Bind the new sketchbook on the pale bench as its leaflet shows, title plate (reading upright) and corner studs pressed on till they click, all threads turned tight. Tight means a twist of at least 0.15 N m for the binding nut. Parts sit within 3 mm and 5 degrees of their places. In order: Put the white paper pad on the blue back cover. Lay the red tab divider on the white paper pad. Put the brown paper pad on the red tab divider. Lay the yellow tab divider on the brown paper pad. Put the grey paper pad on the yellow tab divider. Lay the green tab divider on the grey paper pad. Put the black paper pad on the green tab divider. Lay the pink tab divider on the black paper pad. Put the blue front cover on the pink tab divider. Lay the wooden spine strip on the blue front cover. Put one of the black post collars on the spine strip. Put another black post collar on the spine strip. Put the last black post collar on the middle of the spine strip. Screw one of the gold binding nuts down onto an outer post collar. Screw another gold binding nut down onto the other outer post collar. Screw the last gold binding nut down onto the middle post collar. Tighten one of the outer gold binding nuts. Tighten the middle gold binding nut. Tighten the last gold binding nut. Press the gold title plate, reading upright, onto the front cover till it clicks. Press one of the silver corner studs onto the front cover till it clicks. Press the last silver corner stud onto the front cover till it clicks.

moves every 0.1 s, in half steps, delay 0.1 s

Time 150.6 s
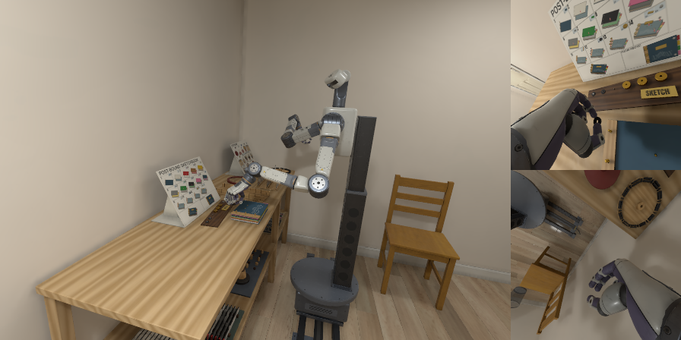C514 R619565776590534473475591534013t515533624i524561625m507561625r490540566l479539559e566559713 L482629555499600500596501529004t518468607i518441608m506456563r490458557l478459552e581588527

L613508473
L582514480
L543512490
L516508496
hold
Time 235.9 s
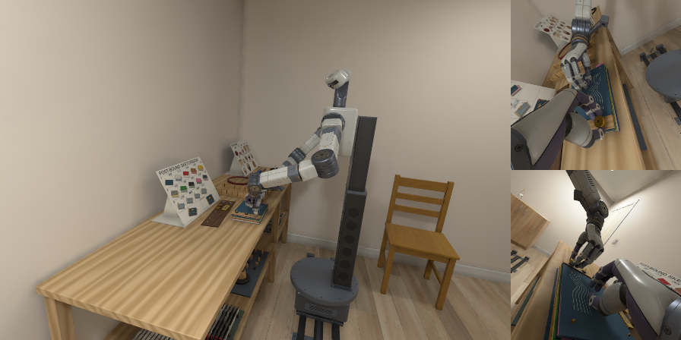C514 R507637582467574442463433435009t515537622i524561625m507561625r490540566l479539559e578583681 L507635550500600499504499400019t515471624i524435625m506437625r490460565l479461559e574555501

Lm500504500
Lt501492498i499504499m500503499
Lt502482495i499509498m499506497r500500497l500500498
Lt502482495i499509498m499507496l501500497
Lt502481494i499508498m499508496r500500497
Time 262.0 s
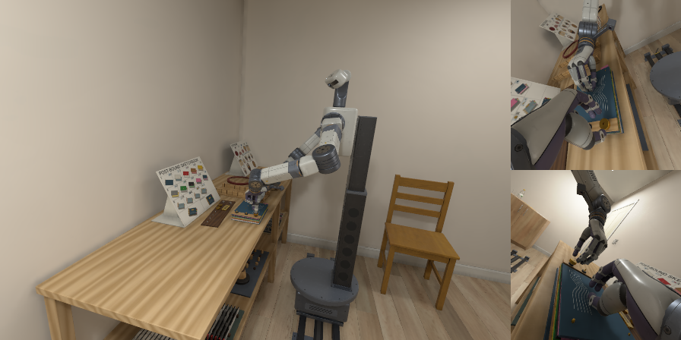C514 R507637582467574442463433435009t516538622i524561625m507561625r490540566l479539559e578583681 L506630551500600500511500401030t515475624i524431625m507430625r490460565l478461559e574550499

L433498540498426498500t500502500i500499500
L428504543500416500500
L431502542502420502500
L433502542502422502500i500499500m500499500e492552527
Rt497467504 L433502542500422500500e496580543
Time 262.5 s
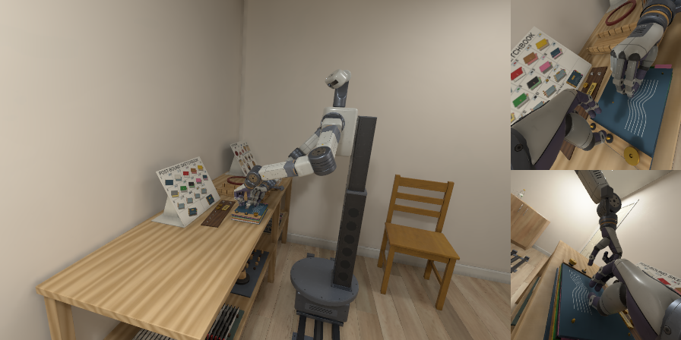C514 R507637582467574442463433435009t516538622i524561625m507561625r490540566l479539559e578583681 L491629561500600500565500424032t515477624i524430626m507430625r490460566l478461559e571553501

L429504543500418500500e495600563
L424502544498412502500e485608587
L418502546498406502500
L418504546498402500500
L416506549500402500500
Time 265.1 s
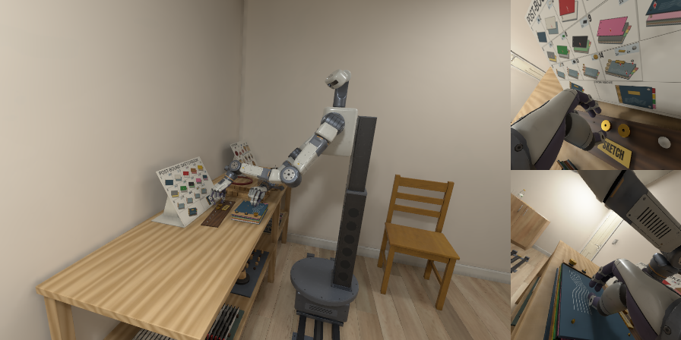C514 R507637582467574442463433435009t516537622i524561625m507561625r490540566l479539559e578583681 L454636584500600500587500550033t515477624i524429626m507429625r490460566l478461559e550587557

L497554496
L496536499t500495500i500506500m500505500
L496518499
L498510498t500495500i500506500m500506500
Lt500495500i500506500m500506500
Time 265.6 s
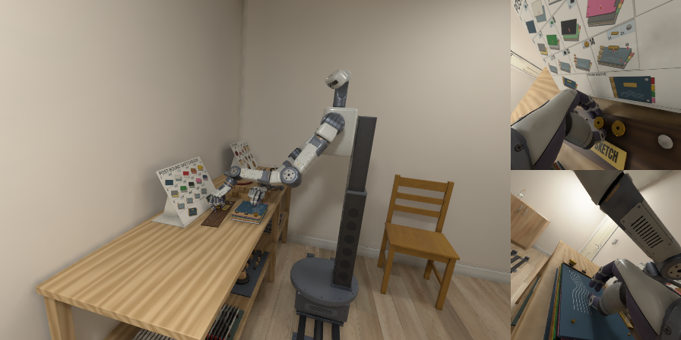C514 R507637582467574442463433435009t515537622i524561625m507561625r490540566l479539559e578583681 L454644584500600500587500550026t515475625i524434626m507433626r490460566l478461559e550588559

Lt500494500i500506500m500506500
Lt500494500i500506500m500506500
Lt500492500i500506500m500506500
Lt501495498i499502499m499501499
Lt501487497i499505498m499504498r500500499l501500499
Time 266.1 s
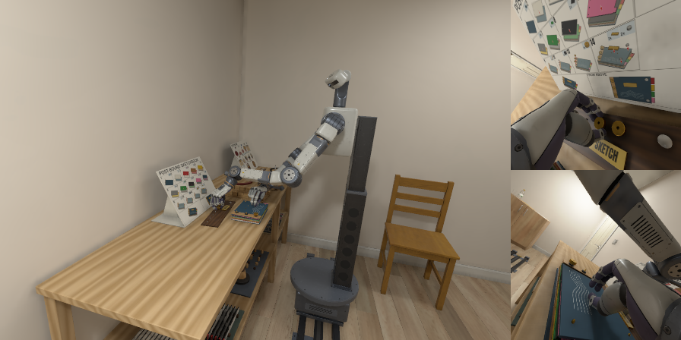C514 R507637582467574442463433435009t515537622i524561625m507561625r490540566l479539559e578583681 L454644584500600500587500550018t515473626i524440626m507440626r490460566l478461559e550588559

Lt502481494i498508497m499506496r500500497l501500497
L498506498t502477493i498510496m500508496
L497498496r500500497
L495490497i498511496m500508497r500500497l501500497
L496478499t501485496i499509497m499505498
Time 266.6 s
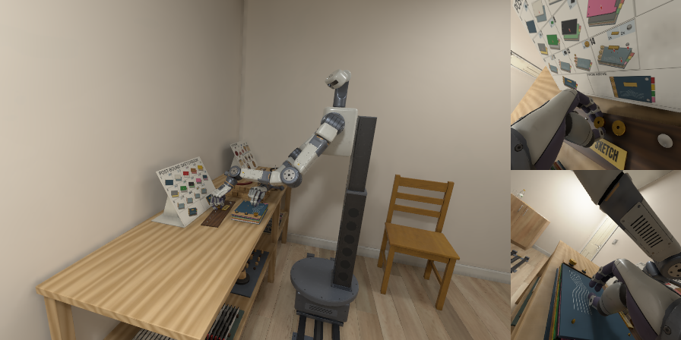C514 R507637582467574442463433435009t515537622i524561625m507561625r490540566l479539559e578583681 L454643584500600500587500550016t515471625i524439625m507441625r491460563l479461556e551588559

L496468501r499500497e496494486
Rt498467503 L498454498r499500497l500500498
L501440494500496500500m500506498
L514430484500484500500
L528430472500466500500t502485496r500499498l500499499
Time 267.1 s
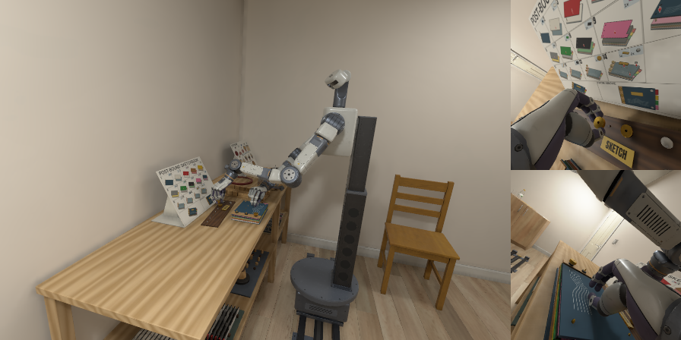C514 R507637582467574442463433435009t516537622i524561625m507561625r490540566l479539559e578583681 L455632583499600500586500551016t514471625i525440625m506440625r490460559l479461553e550587556

Rt498467504 L546454455500442498500t502483495i498510497m500507497
L558482443500420498500t503481495m500508497l500499499
L566502438500408498500t503479493i497511496m500509496r500499499l500499499e517516520
Rt499468504 L565506436500406498500
L567506434500406498500i497512496r500499499l500499499
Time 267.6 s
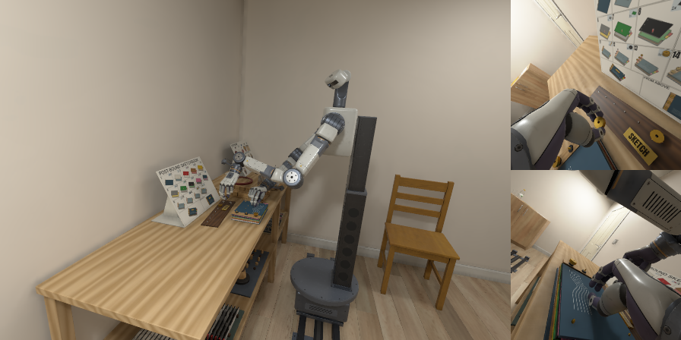C514 R507637582467574442463433435009t516537622i524561625m507561625r490540566l479539559e578583681 L468624571499600500544500590015t514471625i524439626m507440625r490459557l478459551e553589557

L566506438500410498500r500499499e515516536
Rt498469504 L557512445500432498500e524520541
L545520459500460498500e530522536
L526518474498482498500e521514519
Rt499470504 Lt502483495i498511496m499507497r499499500
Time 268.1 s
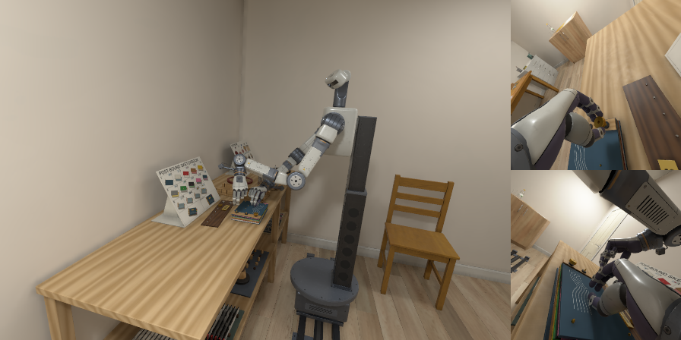C514 R507637582467574442463433435009t516537622i524561625m507561625r490540566l479539559e578583681 L482625558499600501489499599015t515470624i524439626m507440625r490458556l478459551e558594565

Rt499470505 Lt502486496i498510497m499506497
hold
Rt499471505
Rt498470504 Lt501485496
Rt498469504
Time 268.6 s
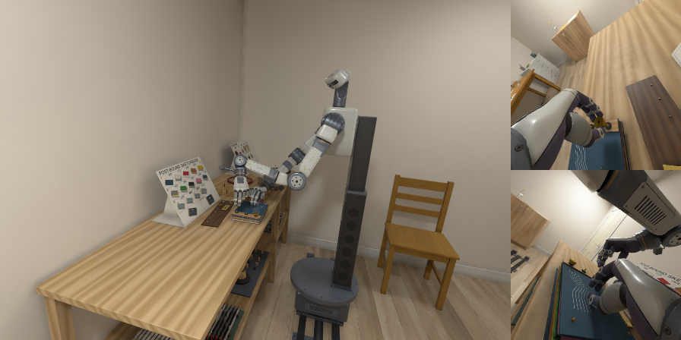C514 R507637582467575442463433435008t516539622i524561625m507561625r490540566l479539559e578583681 L483626558500600500488500599016t515471625i524439626m506441625r489457556l478459551e559594565

hold
Rt498468504
hold
Rt497467503
hold
Rt497466503
Rt497466504 L498510498
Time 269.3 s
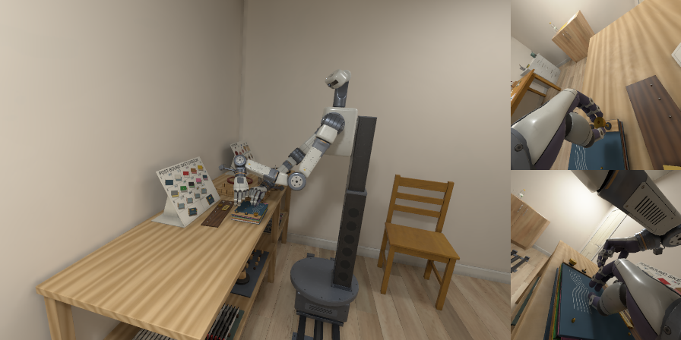C514 R507637582467574442463433435009t516538622i524561625m507561625r490540566l479539559e578583681 L483626558500600500488500599016t514471625i523439626m506441625r489457556l478459551e559594565

L497524496
Rt497467504 L499534496
L497534496
L497526496
L498518498
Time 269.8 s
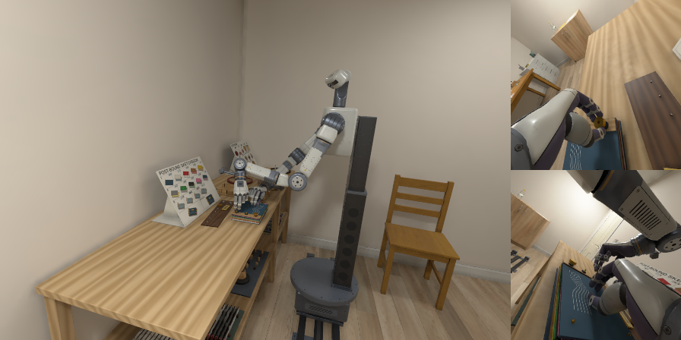C514 R507637582467574442463433435009t515537622i524561625m507561625r490540566l479539559e578583681 L483631557500600500488500599016t514471625i523439626m506441625r489457556l478459551e561595566

L498514498t501485496m500505498
L496512499
L496512499
L496510501
L496508501t501484496
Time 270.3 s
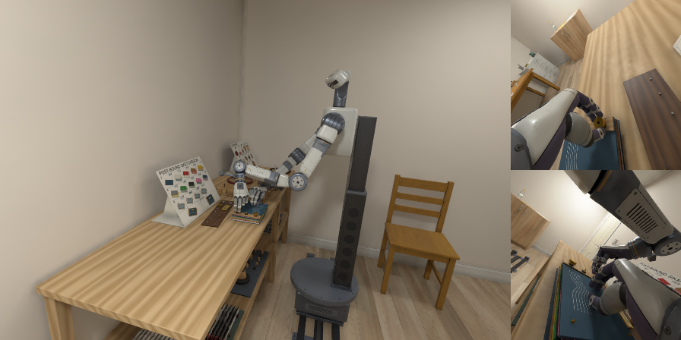C514 R507637582467574442463433435009t515537622i524561625m507561625r490540566l479539559e578583681 L483634557500600500488500599016t514471625i523440626m506440625r489457556l478459551e561595566

L496506499t501485496
Lt502484496
Lt502482495i499511496m500507497
Lt503480494i498512496m500508497
hold
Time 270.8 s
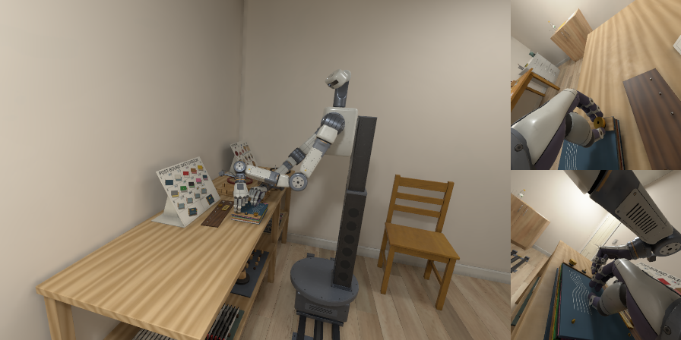C514 R507637582467574442463433435009t515537622i524561625m507561625r490540566l479539559e578583681 L483634557500600500488500599016t513471625i524440626m506440625r489457556l478459551e561595566

hold
L496506499502544500500t503476492i498513495m499509496
L496506499502590500500i498514495m499510496
L496506499500620500500t504475492e577508390
L496506501500622498500
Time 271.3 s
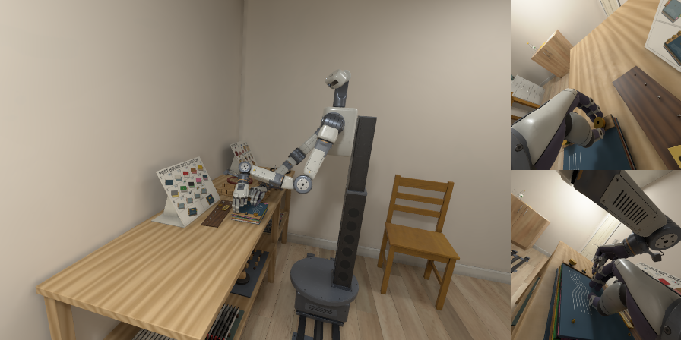C514 R507637582467574442463433435009t515537622i524561625m507561625r490540566l479539559e578583681 L483634557499600500525500597015t513471625i524440626m506441625r489457556l478459551e567597560

L496506501500624498500
L496506503500622500500e550456371
R497530507t498467503 L496506503502622500500
L496506503502620500500
Rt499467504 L498506502502618498500
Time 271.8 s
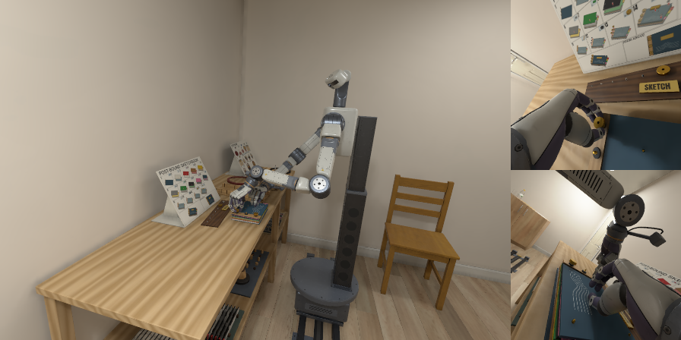C514 R507637582467574442463433435009t515538622i524561625m507561625r490540566l479539559e578583681 L483634557500600499596500529015t513471625i524440626m506441625r489457556l478459551e580590530

L499506504502612498500
L498506502502602498500
L500506500502588500500t506476492
R497528507 L500506500502580500500
L498506498502578498500
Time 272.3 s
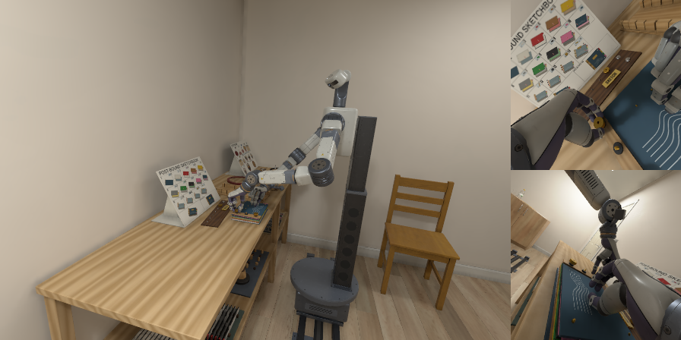C514 R507637582467574442463433435009t516538622i524561625m507561625r490540566l479539559e578583681 L483634557500600499584500445015t513471625i524440626m506441625r489457556l478459551e573566508

L498506498502580498500
L500506500502582498500
L500506500500596498500i497515494
L500508500500610498500
L500508500500620498500
